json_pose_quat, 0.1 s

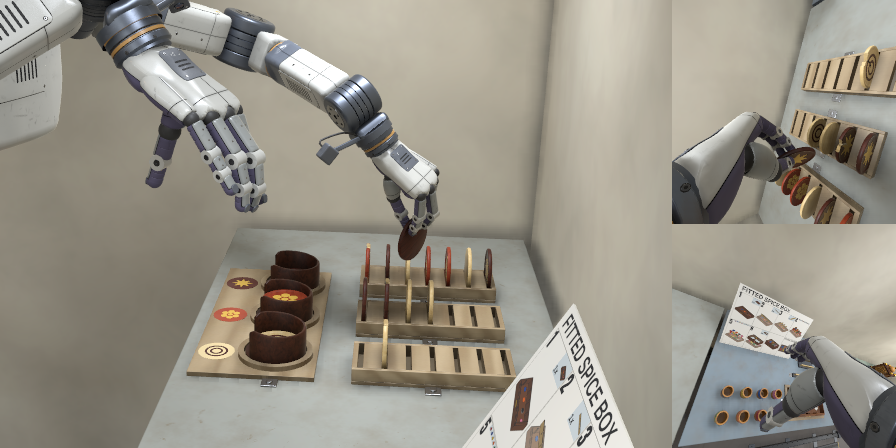R 587 -215 1217, 0 0 -100, 100 0 0, 96, tips 15 -12 123, 21 106 124, 4 106 125, -13 107 122, -28 104 102. L 562 432 972, -3 37 -93, -98 17 10, 2, tips 15 -37 124, 25 -54 126, 6 -55 125, -10 -41 57, -22 -41 52. Base. Camera 1105 -1005 1511, -40 85 -33, 90 44 2
{"right": {"position": [0.587, -0.215, 1.217], "rotation": [0.000, -0.707, -0.707, 0.000], "gripper": 0.096, "thumb": [0.015, -0.012, 0.123], "index": [0.021, 0.106, 0.124], "middle": [0.004, 0.106, 0.125], "ring": [-0.013, 0.107, 0.122], "little": [-0.028, 0.104, 0.102]}, "left": {"position": [0.562, 0.432, 0.972], "rotation": [0.108, -0.627, 0.756, 0.154], "gripper": 0.002, "thumb": [0.015, -0.037, 0.124], "index": [0.025, -0.054, 0.126], "middle": [0.006, -0.055, 0.125], "ring": [-0.010, -0.041, 0.057], "little": [-0.022, -0.041, 0.052]}, "base": [0.000, 0.000, 0.000]}

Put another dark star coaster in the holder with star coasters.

{"left": {"position": [0.513, 0.433, 0.970], "rotation": [0.164, -0.452, 0.842, 0.244], "gripper": 0.000, "thumb": [0.016, -0.051, 0.119], "index": [0.022, -0.046, 0.123], "middle": [0.006, -0.049, 0.122], "ring": [-0.010, -0.043, 0.056], "little": [-0.022, -0.042, 0.051]}}
